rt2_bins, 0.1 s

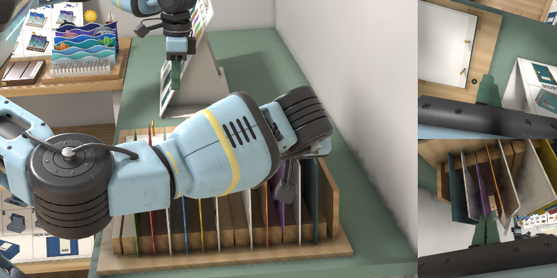R 601 -184 167, 0 79 -61, -100 1 0, 1. L 435 379 119, -9 0 -100, 0 100 0, 0. Base. Camera 446 -1199 628, 4 92 -38, 100 -6 -5

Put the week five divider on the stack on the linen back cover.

0 128 133 144 140 128 128 254 128 128 128 128 128 128 254 128 128 128
